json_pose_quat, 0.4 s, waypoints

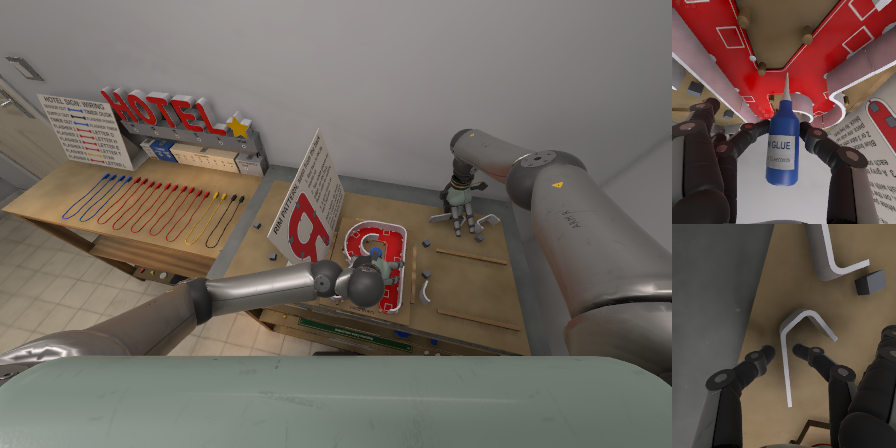R 649 -427 47, -6 -17 -98, -98 -19 9, 19, tips 0 -19 145, 23 102 129, 0 18 147, -23 101 131. L 419 -111 112, 59 -23 -77, 36 93 0, 27, tips 0 24 144, 23 -78 145, 0 -21 147, -23 -78 145. Base. Head 0 55. Camera 128 -1 729, 57 0 -82, 0 -100 0
{"right": {"position": [0.649, -0.427, 0.047], "rotation": [0.082, 0.770, -0.632, 0.031], "gripper": 0.019, "thumb": [0.000, -0.019, 0.145], "index": [0.023, 0.102, 0.129], "middle": [0.000, 0.018, 0.147], "ring": [-0.023, 0.101, 0.131]}, "left": {"position": [0.419, -0.111, 0.112], "rotation": [0.331, 0.175, 0.925, -0.062], "gripper": 0.027, "thumb": [0.000, 0.024, 0.144], "index": [0.023, -0.078, 0.145], "middle": [0.000, -0.021, 0.147], "ring": [-0.023, -0.078, 0.145]}, "base": [0.000, 0.000, 0.000], "head": [0.001, 0.961]}

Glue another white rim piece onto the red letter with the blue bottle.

{"right": {"gripper": 0.015, "thumb": [0.000, -0.016, 0.145], "middle": [0.000, 0.014, 0.147], "ring": [-0.023, 0.103, 0.129]}, "left": {"position": [0.420, -0.111, 0.108], "gripper": 0.013, "thumb": [0.000, 0.016, 0.142], "index": [0.023, -0.078, 0.144], "middle": [0.000, -0.007, 0.142]}}
